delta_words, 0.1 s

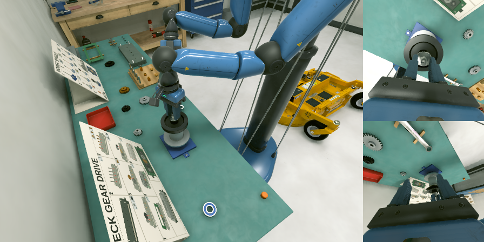R -79 459 749, -5 82 -57, 100 0 -8, 64. L -65 481 466, 0 100 0, -77 0 63, 28. Base. Camera 673, -5 75 66, 100 7 0

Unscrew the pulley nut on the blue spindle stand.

R right 0 L right 0 tipaway 0 close 28 B500500500
